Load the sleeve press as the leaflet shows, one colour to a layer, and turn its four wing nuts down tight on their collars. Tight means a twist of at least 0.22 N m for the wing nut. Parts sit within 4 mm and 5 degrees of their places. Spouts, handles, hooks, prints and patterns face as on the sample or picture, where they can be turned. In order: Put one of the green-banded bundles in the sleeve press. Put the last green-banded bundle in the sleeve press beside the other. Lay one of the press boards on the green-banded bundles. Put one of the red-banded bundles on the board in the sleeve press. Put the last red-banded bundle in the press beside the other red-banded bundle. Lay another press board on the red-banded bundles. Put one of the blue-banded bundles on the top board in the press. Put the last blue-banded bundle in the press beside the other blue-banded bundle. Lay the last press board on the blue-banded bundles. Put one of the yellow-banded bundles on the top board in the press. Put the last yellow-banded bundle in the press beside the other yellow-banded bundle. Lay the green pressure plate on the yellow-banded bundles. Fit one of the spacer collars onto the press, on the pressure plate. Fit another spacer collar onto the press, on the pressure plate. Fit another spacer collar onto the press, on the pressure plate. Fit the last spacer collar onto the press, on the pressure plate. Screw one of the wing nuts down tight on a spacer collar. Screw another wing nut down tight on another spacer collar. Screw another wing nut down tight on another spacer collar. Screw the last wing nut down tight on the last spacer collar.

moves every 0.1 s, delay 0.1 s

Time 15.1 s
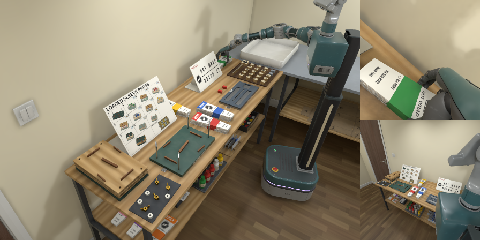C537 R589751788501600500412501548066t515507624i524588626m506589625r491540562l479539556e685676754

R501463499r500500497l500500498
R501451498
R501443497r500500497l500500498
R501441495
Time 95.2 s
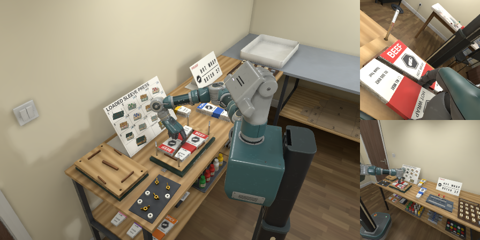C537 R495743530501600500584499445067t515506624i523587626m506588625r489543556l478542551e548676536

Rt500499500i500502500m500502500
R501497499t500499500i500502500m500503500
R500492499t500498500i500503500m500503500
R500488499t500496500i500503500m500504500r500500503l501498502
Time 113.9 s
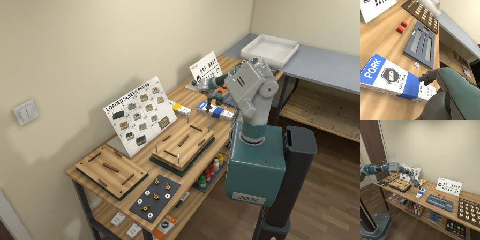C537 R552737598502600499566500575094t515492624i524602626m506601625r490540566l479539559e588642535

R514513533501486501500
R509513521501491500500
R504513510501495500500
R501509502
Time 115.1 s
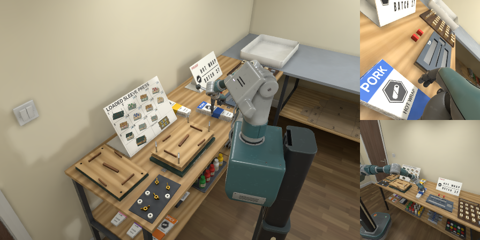C537 R556748608502600500554499584084t515497625i524596626m506596625r490540566l479539559e585649536

R501506499t500501500i500499500m500499500
Rt500504500i500498500m500497500r500500499
Rt500511501i500495501m500494500r500500497l500500498
Rt500499500i500500499m500501500r500499500l500500501
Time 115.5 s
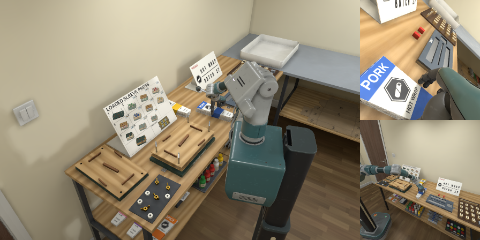C537 R557750608502600500554499584074t515503625i523593626m506592625r490540565l479539559e585650536

Ri500502499m500503500r500500501l500500501
Rt500494499
Ri500501500
hold
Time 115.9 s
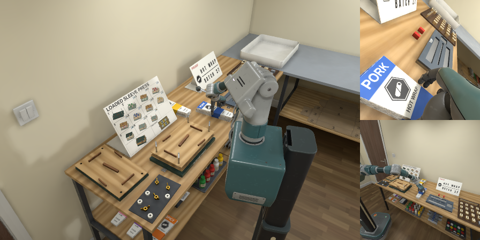C537 R557750609502600500554499584081t515499625i524595625m506595625r490540566l478539560e585650536

hold
R500499499
R501499500
hold
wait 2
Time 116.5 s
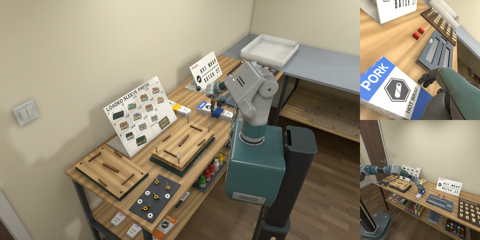C537 R557750609502600500554499584081t515499625i524595625m506595625r490540566l478539560e585650536

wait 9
R498499499500499501500
R496499500
hold
hold
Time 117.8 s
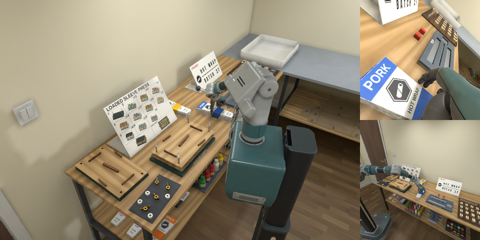C537 R556750609501600500553500585081t515499625i524595625m506595625r490540566l478539560e585651537

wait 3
Rt500505500i500493500m500494500
R500500498t500510500i500488500m500489500
Rt500511500i500487500m500488500
Rt500502500i500501500m500488500
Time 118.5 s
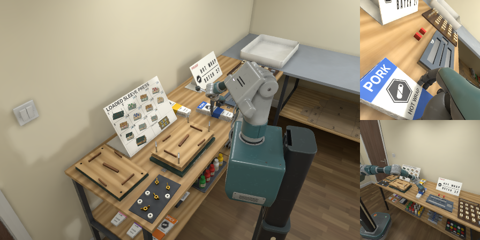C537 R556750609501600500553500585068t515504625i524587625m506586625r490540566l478539560e585651537

Rt500507500i500496500m500499499r500500499l501500499
Rt501518500i499492500m500496499r500500497l501500497
Rt501526499i499488500m500493499
R501498499m500491499r500500497l501500497
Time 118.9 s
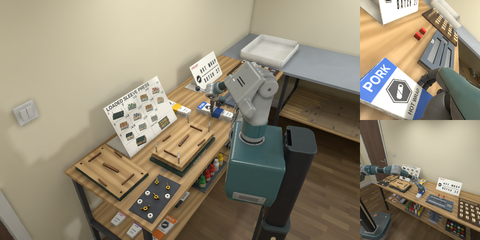C537 R555750609501600500553500585066t515505625i524587625m506586625r490540564l479539557e585651537

R501491499t501525497i499486499m500489498r500500497
R500482497501499500500t501524498l501500498
R495471488501494500500r500500497l500500498
R491465479500489500500
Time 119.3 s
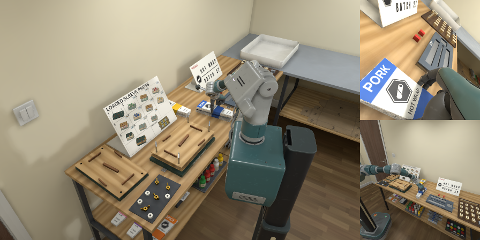C537 R555744608501600500550499586066t515505625i524587625m507586625r490540560l479539555e587645535

R487462471500485500500t502524498r500501497l500500498
R485462466500483500500e516464485
R483462463500481500500
R483462463499481500500r500501498l500501499
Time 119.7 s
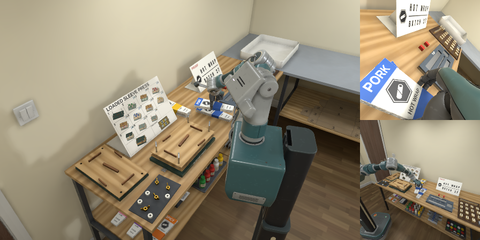C537 R549729595501600501529499596066t515505625i524587625m507586625r490541558l479539553e593630529

R483463463499481500500
R481464463499481501500
R480465462499481501500r499501499l500501499
R479466462499481500500
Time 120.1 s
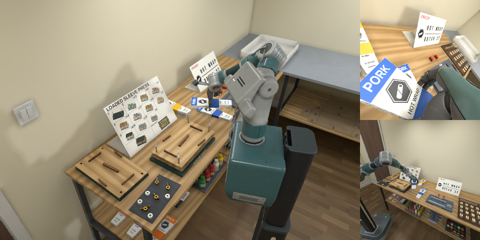C537 R542715580501600500503499600066t515505625i524587625m507586625r490542556l478541552e598617521

R478467461500481500500
R476469461500481500500
R474478462500481500500e507490488
R472487463499481500500e504498496
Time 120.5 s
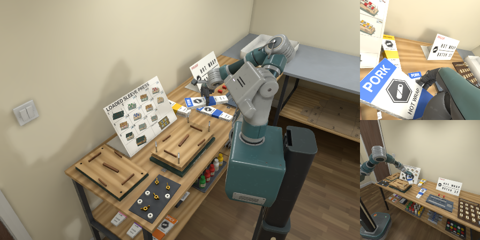C537 R532703564502600501476499597066t515505625i524587625m507586625r490542556l478541551e602609513

R470500465499481500500e499505505
R468508466499482501500
R467518467500482500500
R466523468500481500500
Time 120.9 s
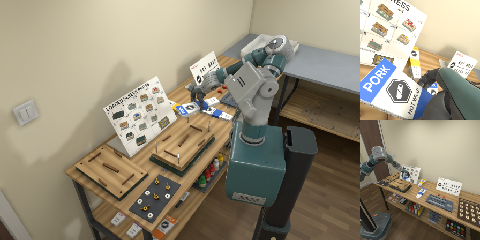C537 R520706550502600501451500587066t515505625i524587625m507586625r490542556l478541551e600613517

R466529470500481500500
R466531470499482501500
R466532471500483501500
R467532472500483500500
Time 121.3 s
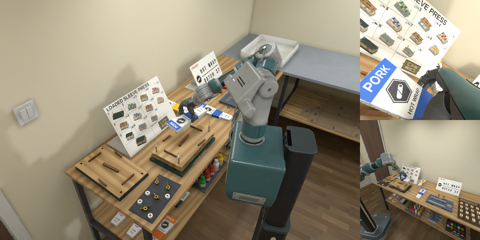C537 R506718538502600501430500572066t515505625i524587625m507586625r490542556l478541551e593626528

R470530475500484500500
R474527478500486500500
R484522485500491501500
R493516492500496501500
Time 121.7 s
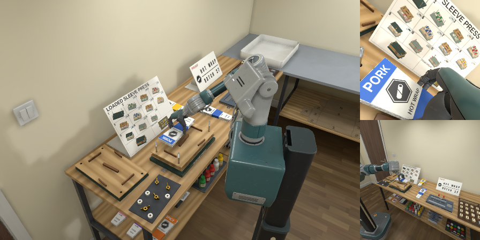C537 R495730530502600501418501557066t515505625i524587625m507586625r490542556l478541551e585643535

R499508497
hold
hold
hold
R500501500498500500500
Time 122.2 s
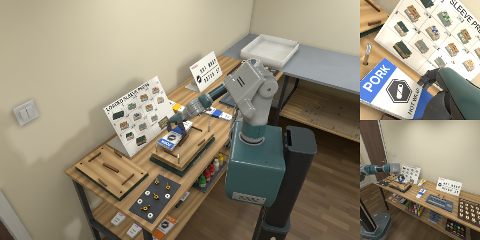C537 R495732530501600501417501556066t515505625i524587625m507586625r490542556l478541551e585645536

R501504500497500500500
R501507500497500501500
R501508499497500501500
R501508499
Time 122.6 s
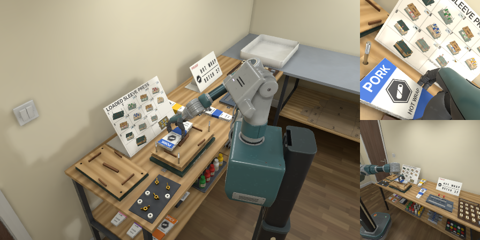C537 R495735530501600497417502556066t515505625i524587625m507586625r490542556l478541551e585645536

R501506499
R501503499
hold
hold
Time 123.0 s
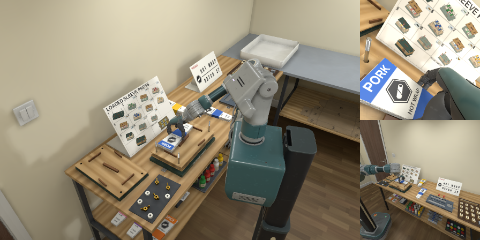C537 R495737530501600496417503556066t515505625i524587625m507586625r490542556l478541551e584647536

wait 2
R500500499t501512500i500493500m499495500
R500501499t499500500i500499500m500499500
Rt500499500i500501500m500501500
R501498498t500499500i500502500m500502500
R501490499t500499500i500503500m500503500
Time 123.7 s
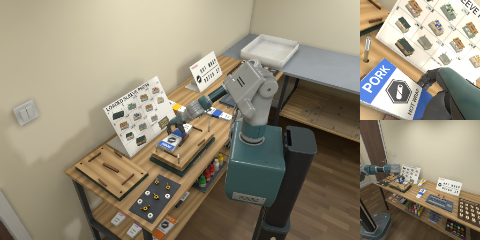C537 R495737530501600496417503556070t515503625i524588625m506587625r490542556l478541551e584647536

R502481501500502500500t500498500i500503500m500503500
R509475509500507500500t500492500i500509500m500509500r500498503l501498502
R517474518500512500500t500489500i500509501m500512500r500498506l501498505
R523476526501516500500t500493500i500507500m500510500l501498505
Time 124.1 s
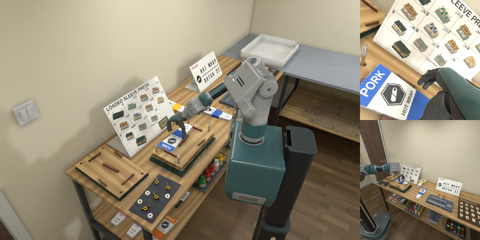C537 R497730533500600496421503562083t515497625i524595625m506594625r490541558l478540552e587638534

R526480529501519500500i500504500r500500503
R527483531501520499500r500500502l500500502
R527484532500520499500r500500502l500500502
R527487532500520499500r500500502
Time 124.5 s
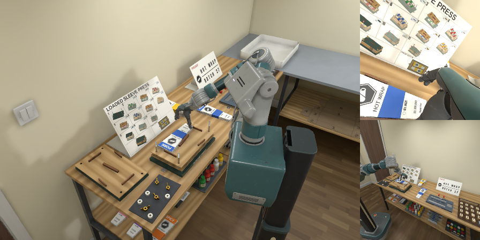C537 R507722545500600497440502580094t515492624i524602626m506601625r490540563l478539557e592627529

R527489533501520500500r500500502l501500502
R527493535501520500500r500500502
R527496537501520499500r500500502
R527500538501520499500
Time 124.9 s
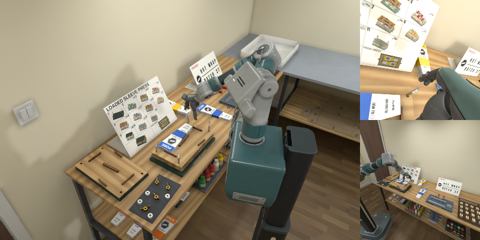C537 R518718560499600498465502594094t515493624i524602626m506601625r490540565l479539559e594622525

R526504539501520499500e500506503
R527509540501520499500
R527513539501520499500
R529517538501520499500
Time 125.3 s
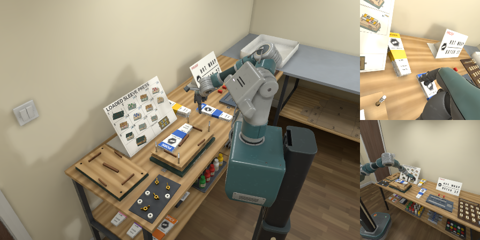C537 R528721577499600499493501600094t515493624i524602626m506601625r490540566l479539559e594624527

R529520536501520499500
R530524535501520499500
R531527534501520499500
R532530533501520499500
